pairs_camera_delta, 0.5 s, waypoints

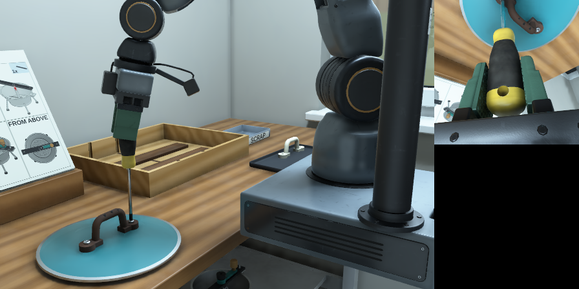R -159 -26 770, -20 96 19, 29 24 -93, 32. Base. Camera 368, -1 -97 -25

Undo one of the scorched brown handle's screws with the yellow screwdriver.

position x=+3 y=+8 z=+0 rotation rx=+0.2 ry=-44.5 rz=-11.7 grip=-10 | base forward=+0 left=+0 turn_left=+0.0
